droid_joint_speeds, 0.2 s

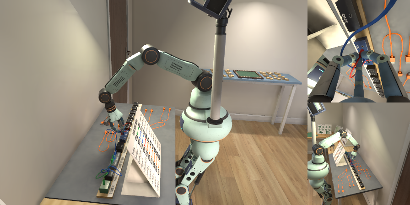R joints -17 54 80 0 62 68, 471 156 93, -35 -8 -93, 60 -78 -16, 5, tips 0 -8 147, 13 7 146, -7 5 146. Torso joints 313. Base. Camera 201 1372 843, 6 -91 -41, -100 -8 4

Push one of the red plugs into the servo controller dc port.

[0.00, 0.00, 0.00, 0.00, 0.00, 0.00, 1.00, 0.000, 0.000, 0.000, 0.000, 0.000, 0.000, 0.000, 0.000, 0.000, 0.000, 0.000, 0.000, 0.00]
